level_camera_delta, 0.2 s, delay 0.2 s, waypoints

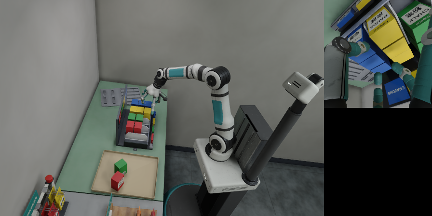R 37 1031 1244, -31 95 1, -95 -31 4, 58, tips 0 -37 147, 112 -37 130, 21 30 147, -22 30 147, -112 -36 130. Base. Camera 1228, 9 65 75, 99 -13 0

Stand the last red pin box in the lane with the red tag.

R467496402500500499499t500500501i500500500m501500500r500500500l499500499 B500501500
